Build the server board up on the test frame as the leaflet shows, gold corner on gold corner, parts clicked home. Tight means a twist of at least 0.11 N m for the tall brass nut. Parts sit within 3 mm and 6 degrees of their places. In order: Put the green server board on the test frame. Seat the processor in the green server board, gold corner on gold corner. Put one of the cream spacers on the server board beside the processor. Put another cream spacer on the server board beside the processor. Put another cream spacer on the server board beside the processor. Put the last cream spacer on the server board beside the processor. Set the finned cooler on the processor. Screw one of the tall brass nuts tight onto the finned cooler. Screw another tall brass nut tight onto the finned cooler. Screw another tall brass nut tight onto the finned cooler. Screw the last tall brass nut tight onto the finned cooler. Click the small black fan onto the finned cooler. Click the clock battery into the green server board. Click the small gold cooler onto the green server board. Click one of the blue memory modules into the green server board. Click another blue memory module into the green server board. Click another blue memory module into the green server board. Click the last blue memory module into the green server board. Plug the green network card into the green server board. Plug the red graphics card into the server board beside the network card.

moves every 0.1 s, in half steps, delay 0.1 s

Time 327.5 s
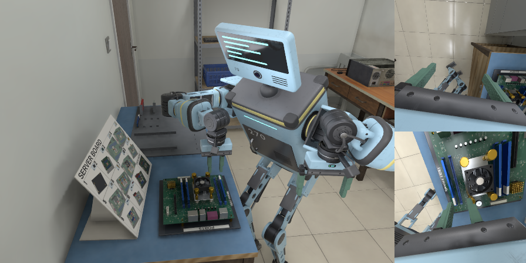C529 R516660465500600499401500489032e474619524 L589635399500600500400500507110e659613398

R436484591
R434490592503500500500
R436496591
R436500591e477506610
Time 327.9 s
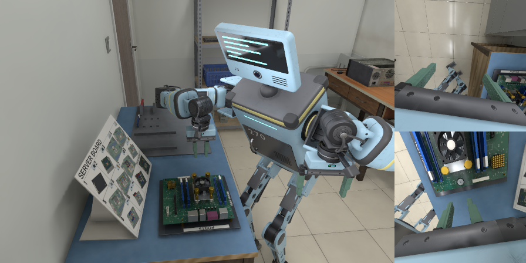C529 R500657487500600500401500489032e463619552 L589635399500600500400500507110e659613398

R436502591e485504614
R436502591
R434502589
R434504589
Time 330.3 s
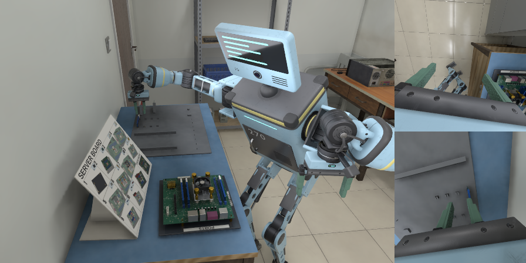C529 R417666607500600500401500490032e488625631 L589635399500600500400500507110e659613398

R463538549
R478534527
R489528512
R497516503
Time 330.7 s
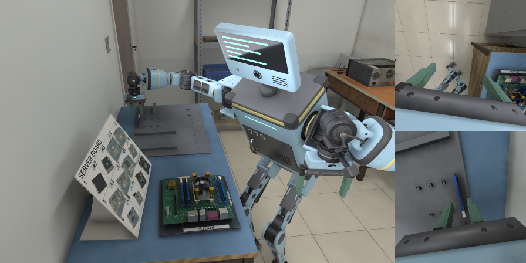C529 R412674614500600500401500490032e487626630 L589635399500600500400500507110e659613398

hold
hold
R502512499
R504524499500502500500
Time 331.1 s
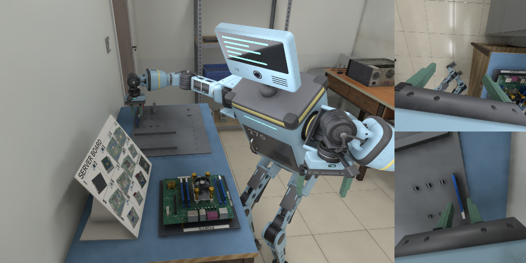C529 R412675614500600500401500490032e487626630 L589635399500600500400500507110e659613398

R503528500
R500524500
R499514498
hold
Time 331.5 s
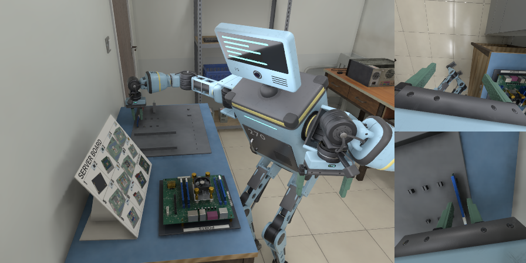C529 R412680614500600501400500491032e487626630 L589635400500600500400500507110e659613398

hold
hold
R500500500500500500468
hold
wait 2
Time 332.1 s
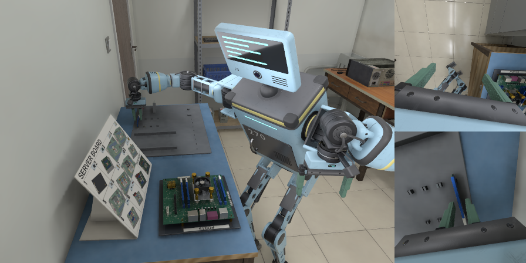C529 R412680614500600501400500491018e487626630 L589635399500600500400500507110e659613398

hold
hold
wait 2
R500496500
R500492500
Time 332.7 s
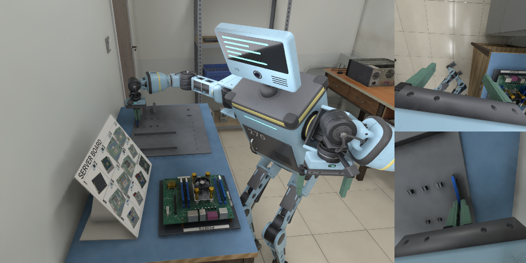C529 R412680614500600501400500491005e487626630 L589635399500600500400500507110e659613398

R500488500
R500486500
R500480500
R502470499
